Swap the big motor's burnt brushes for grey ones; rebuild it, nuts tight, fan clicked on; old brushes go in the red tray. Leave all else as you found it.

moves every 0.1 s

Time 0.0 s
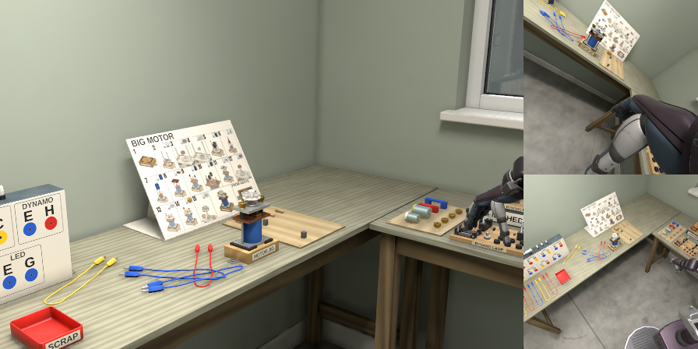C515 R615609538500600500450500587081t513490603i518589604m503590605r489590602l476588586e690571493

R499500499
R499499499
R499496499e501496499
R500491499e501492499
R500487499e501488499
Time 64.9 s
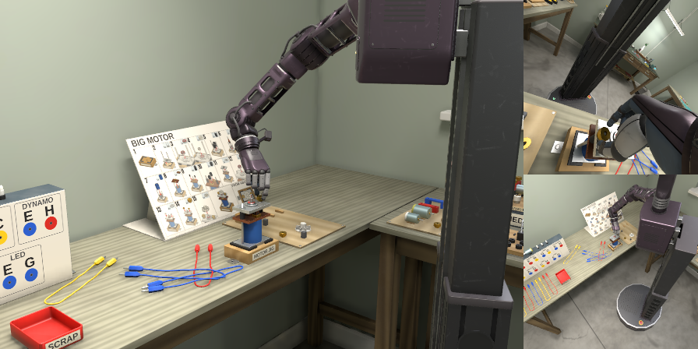C515 R498610614500600500532500405015t513520604i513559605m505536562r492534554l482533550e530519625

R501499498500562500500r500500502
R501499498499562501500
R501499498499561501500
R501499498500562501500
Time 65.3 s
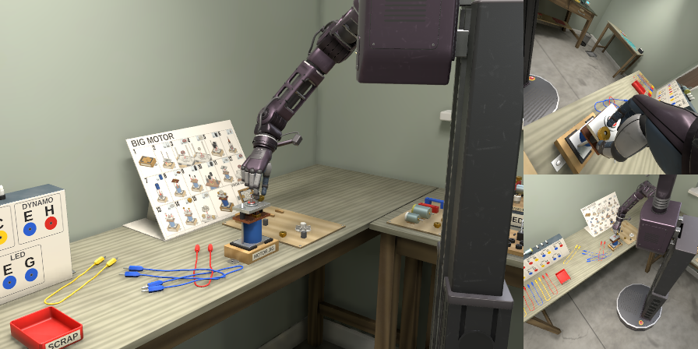C515 R498610614500600500446500416015t513520604i513559605m505536562r492534555l482533550e547515633

R500499497500563501500
R500499497500562501500
R501499497500561501500e516501502
R501500497500561500500
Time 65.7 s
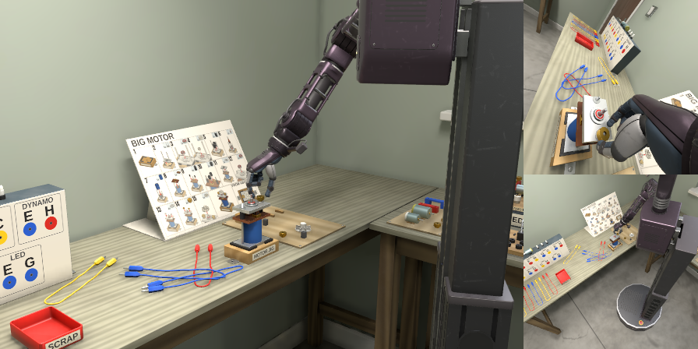C515 R498610614500600500401500489015t513520604i513559605m505536562r492534555l482533550e556513636

R501502497500561500500
R500503497500561500500t500509500i500496500
R500503497500561500500
R500502497500548500500t500504500i500496500e483521488
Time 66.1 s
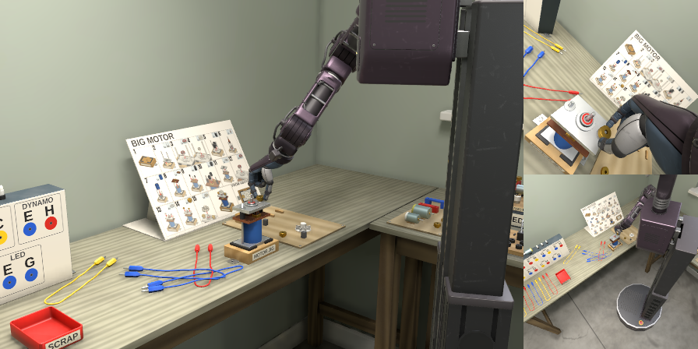C515 R499612614500600499427501569008t512525604i513556605m505536562r492534555l482533550e554521632

R500501497501525500500t500497500i500496500
Rt501502499i500497499
Rt501509498i501492498m500500498r500500499l500500499
Rt501510498m500500497r500500497l500500498
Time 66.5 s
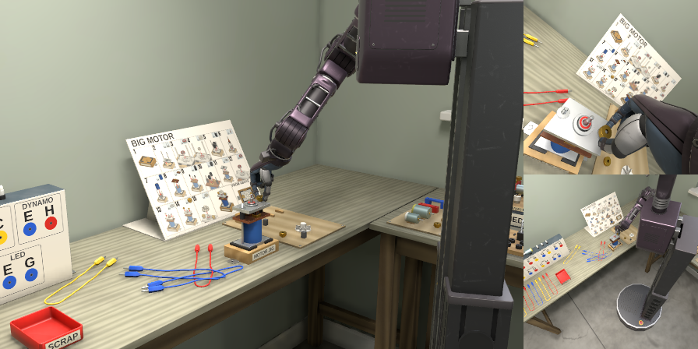C515 R498612614500600500437500577007t513526604i513554605m505536561r492534555l482533549e552524630

Ri501492498l501500498
Rt501509498i501491497m500500497r500500498l501500498
R498500498i501490497r500500498l501500498
Rm500500497r500500498l500500498
R498499498t501511497i501490497r499500498l500500498
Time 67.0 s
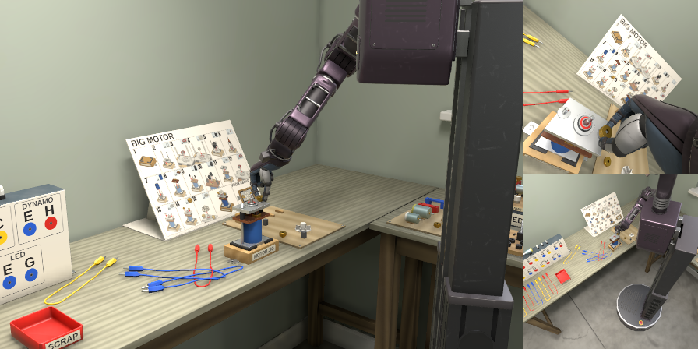C515 R498612614500600500436500577007t512526604i513554605m505536557r492534551l483533546e551524630

Rt502513496i502488496m500500497r499500498l500500498
Rt502514496i502487496r500500498
Rt503516495i503485495m500500498r500501498l500501498
R499500498500496500500t502515495m500501498
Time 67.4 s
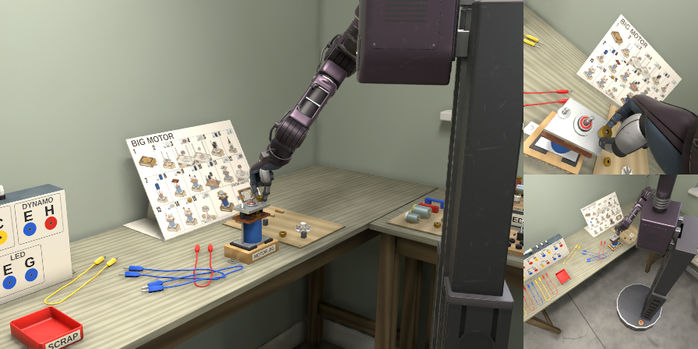C515 R498612614500600500436500577006t512526604i513553605m505536554r492534548l482534544e551524630

R498500498500476500500i502487496r500501499
R497500499500453500500t502513496i501488496r500501499l500501499
R498499499500440501500t503513496
R498499499500438501500t504513496e508479509
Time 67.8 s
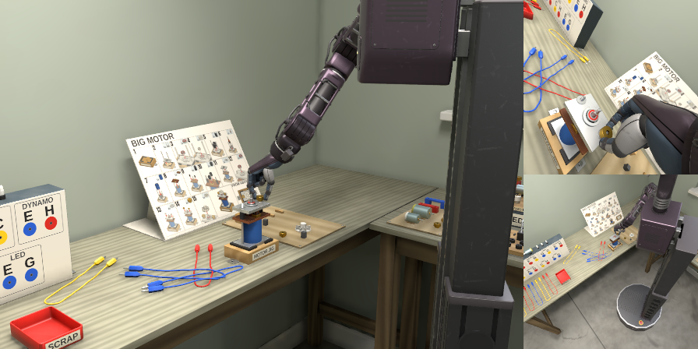C515 R498612614500600500403499522007t511526604i513553605m505537553r492535547l482535543e556518634

R498499499500437500500i502489497r500501499
R497499498500437500500
R498500498500437500500
R498500498500437500500i501491497
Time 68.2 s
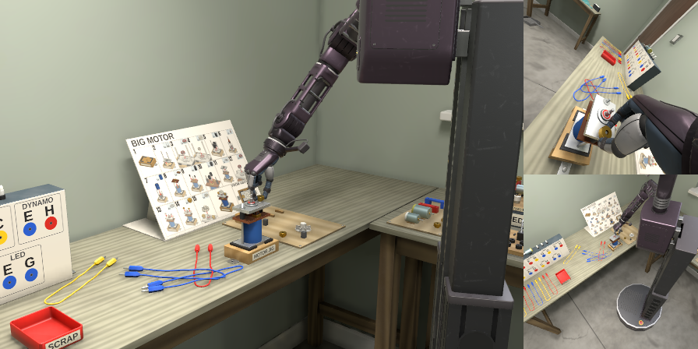C515 R498612614499600500421499438008t513525604i513552605m505537553r492536547l482535542e554514635

R498499497500438499500t501514496
R498499497500438499500
R499500497501438499500
R499500497501437500500
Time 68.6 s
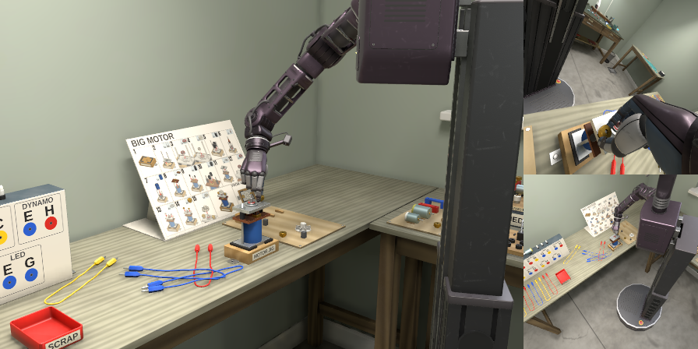C515 R497612614499600500498500400007t513526604i513553605m505537553r492536547l482535542e540518630

R499499497500438500500
R500499497500437499500
R500500497501438499500
R500500497501437500500t499512497i502489497e466496479
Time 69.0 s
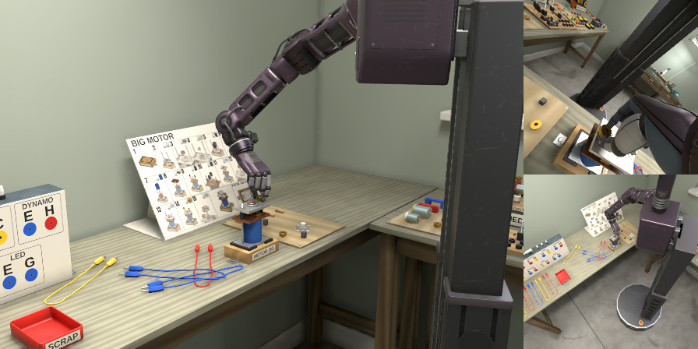C515 R497612613500600500577500436007t514527604i513554605m505537553r492536547l482535542e525521621

R500499497501438500500
R501499498501438500500e477488487
R501500498500438500500
R501500499500438500500
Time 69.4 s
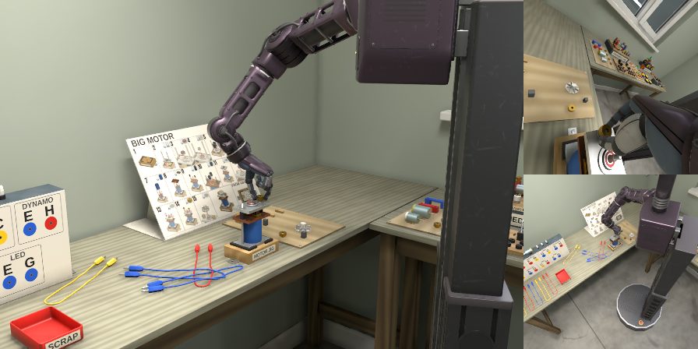C515 R498611613500600500598500518006t513527604i513555605m505537553r492536547l482535542e515517616

R500500499500438500500
R500500499501438500500
R500500499501438500500
R500500499500442500500e505494507
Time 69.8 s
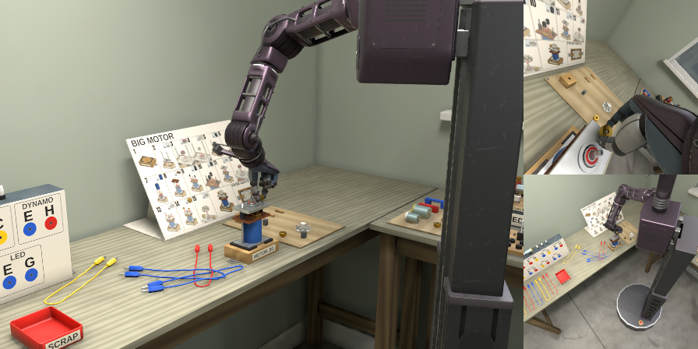C515 R498611613501600500548499588006t512527604i513555605m505537553r492536547l482535542e512512615

R500499499500463501500
R500500499500486501500t500507498i501491498
R499499499t500503499i500497499
R499498498500504500500t500499500i500501500
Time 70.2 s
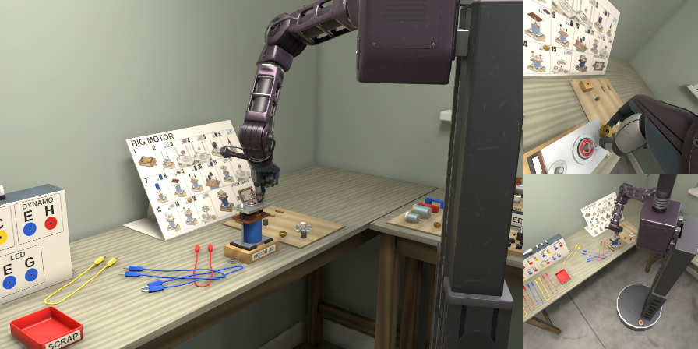C515 R498611613500600500527500596007t512527605i512555606m505537553r492536547l482535542e514511617

R499497499500525500500t500497500i500503500
R499496500500548500500t500495500i500504500
R500496500500560500500
R500497500500561500500t500496500i500501500m500499503r500499501l500499502
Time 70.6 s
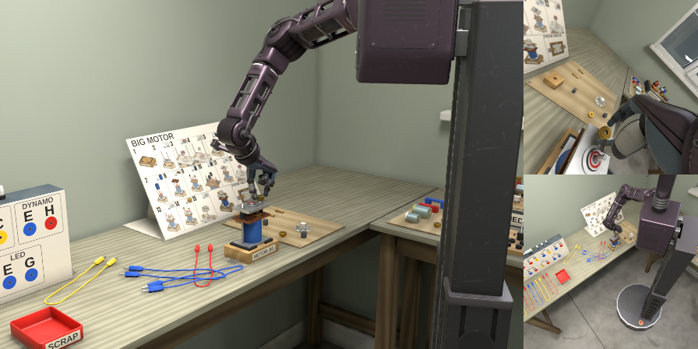C515 R498610613500600500580500560014t512522605i512560606m505537553r492536547l482535543e514513617

R501498500500562500500t501497500m500499506r500498505e503508500
R501499499500562500500i501499500m500500507r500499504l500499505
R501499498500563500500i500499500m500500503l500499503
R501500498499562500500m500500502r500498503
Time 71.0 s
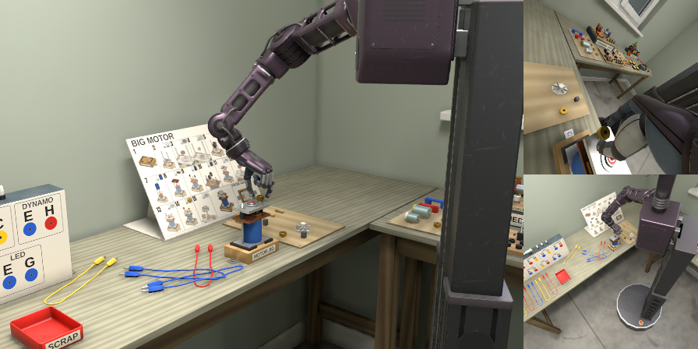C515 R498610613500600501597500474016t513520604i513559606m505536559r492535551l482533547e517517618

R501500499499562501500m500500502r500498503l500500501
R501500499499561501500l501500501e525501517
R501499499500561500500m500500502r500501502l501500503
R501499498500561500500
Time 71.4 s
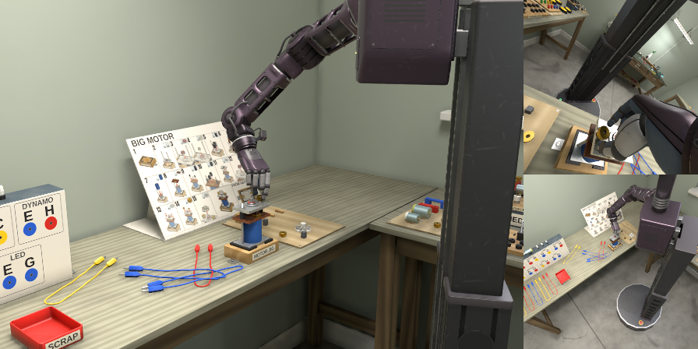C515 R497610614500600501542500409016t513520604i512559606m505536561r492533555l482533549e527518624

R502499498499562501500
R501499499499562501500
R501499499500562501500
R501499497500562501500
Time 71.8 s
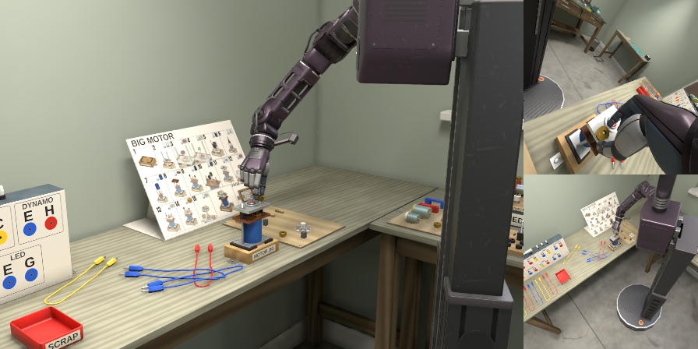C515 R497610614500600501455501411015t513520605i512559606m505536562r492534555l482533550e544515632

R501499497500562501500
R501499497499561501500
R501500497499561501500
R501500497500562500500
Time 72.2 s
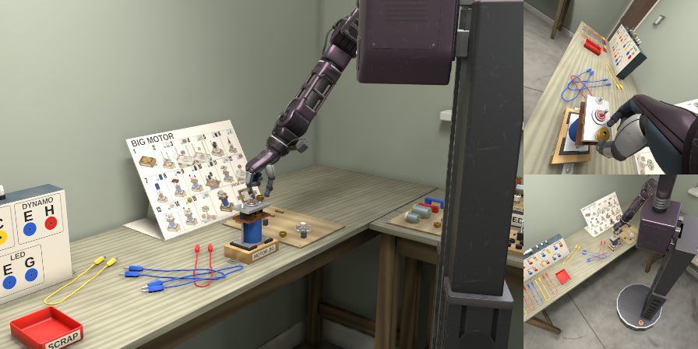C515 R498610614500600500402500478015t513520605i512559606m505536562r492534555l482533550e555512635

R500501497500561500500
R501502497500561500500t500505500i500493500
R500503497500561500500
R500503497501558500500t500505500i501493500e481526486
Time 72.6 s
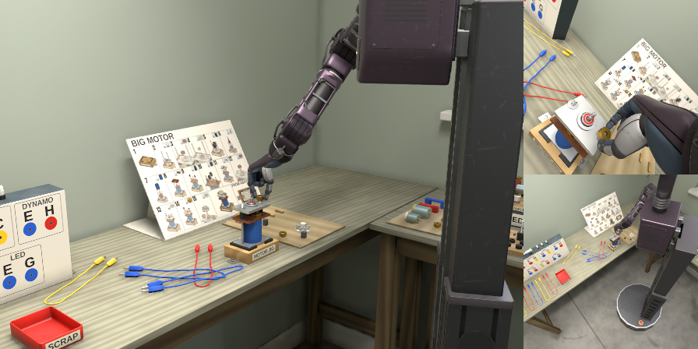C515 R498611614500600499421500561010t512523605i513553606m505536562r492534555l482533550e555519633

R500502496501538500500t500501499i500497499
R500501496501515500500t501506499i501493498m500501499l500500499
Rt502510497i502489496m500500498r500500497l500500498
Rt502508498i502491497m500500497
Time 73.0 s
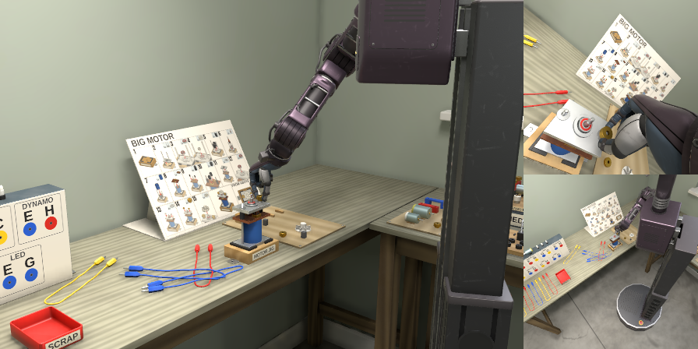C515 R498612614500600500437500578008t512524604i513552605m505537561r492534554l482533549e551524630

Rt501504499i500495498l500500498
R499499497500486500500t501503499m500500497r500500498l500500498
R498499498500463500500
R499499498500445500500m500500498r499501498l500501498e515477512
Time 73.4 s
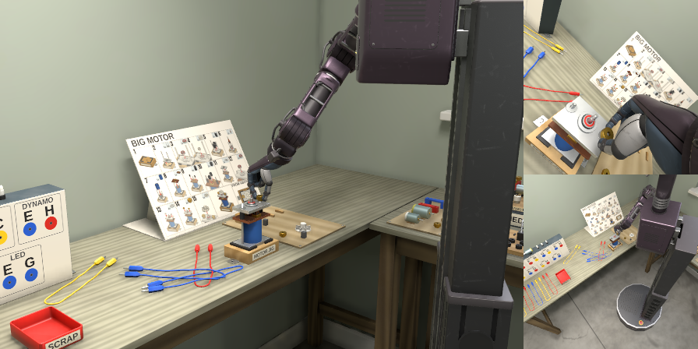C515 R497612613500600500415500553009t513524604i513552605m505537557r492534551l482533546e553522632

R500499499500439500500t501505499i501494499
R500499499500437500500t500506499i501493499m500501498
R500499499500437500500t499508498i501493498r500501498l500500499
R500499500500437500500t499509498i502492497m500500498l500501498
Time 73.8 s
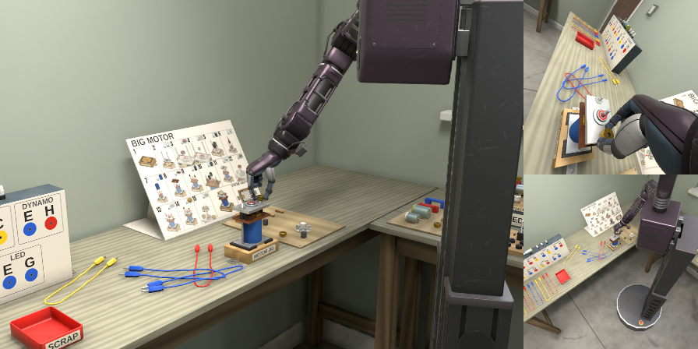C515 R498612613500600500406500467008t514524604i513551605m505537555r491535549l482534545e556514635

R499499500500438500500t499510497i502491497m500500498r500501498e485503497
R499500500500438500500t498511497i501490497
R499500500501437500500r500501499
R498499500501438500500m500501499
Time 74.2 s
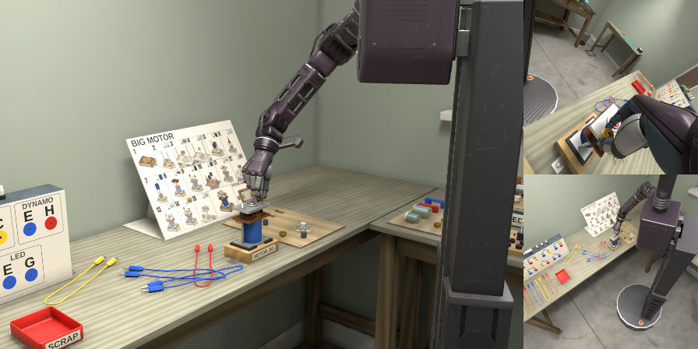C515 R498612613499600500466500406007t514525604i513551605m505537553r491536548l482535543e548517633

R497499499501438500500l500500499
R497500499500438499500
R497500498500438499500
R497499498501438500500
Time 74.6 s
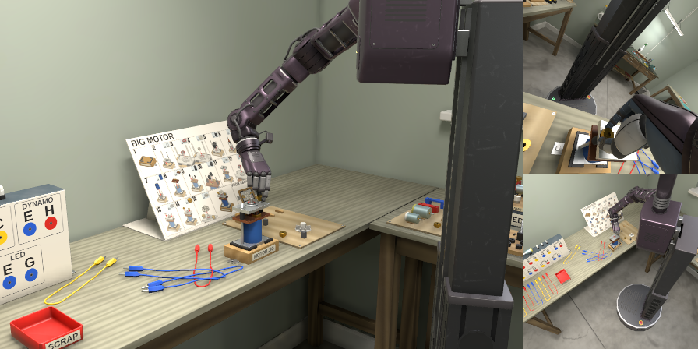C515 R499612614500600500551500414008t515525604i513551605m505538553r492536547l481535543e531521625

R497499497501438501500e461496479
R497499497501437500500
R497499497501437500500
R497500496500437500500
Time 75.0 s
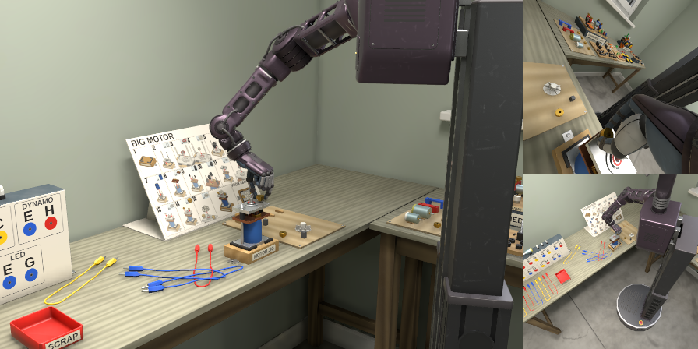C515 R498611614500600500599500485008t515525604i513551605m505538553r492536547l481535543e519519618

R498500496500437500500t496510497i502489496e483488491
R499500496500437500500e485486493
R499500496500437501500e492488498
R499499496500437501500
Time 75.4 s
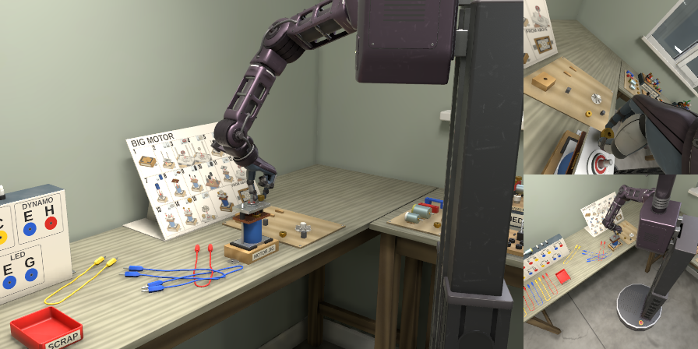C515 R498611614500600501574499567008t513525604i513552605m505538553r492536547l481535543e513514615

R500499496500438500500
R500500496499451500500e502493505
R501500496499473500500e504498505
Rt500505499i501494499
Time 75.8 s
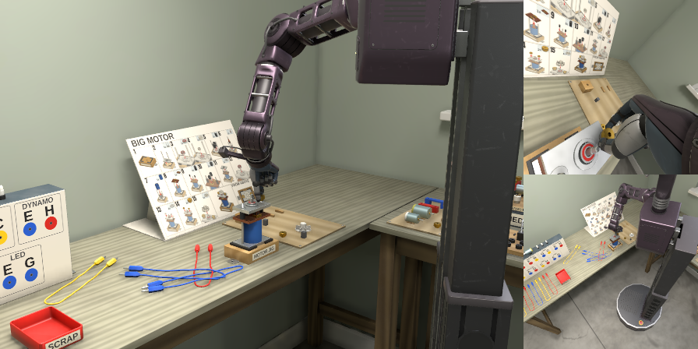C515 R498611614500600501527499596008t512525604i513551605m505538553r492536547l481535543e514511617

R501499496t501500500i500499500
R501497497499514501500t500498500i500502500
R501496497500537501500t500496500i500504500
R501496498500555500500i500502499
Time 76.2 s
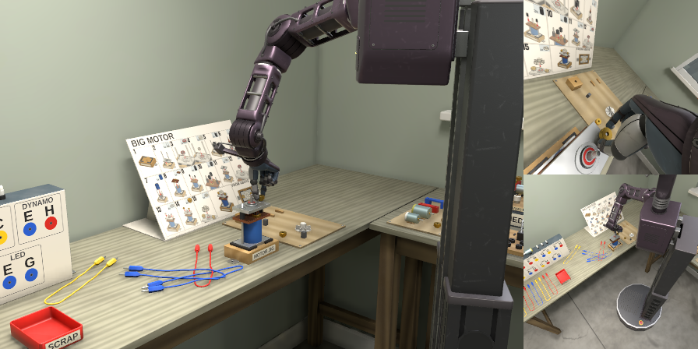C515 R498610614500600501556500583013t513522604i513555606m505538553r492536547l481535543e514512617

R500496497499561500500t500498500
R500498498499563500500
R501499499500562500500e503506500
R501499499500562500500
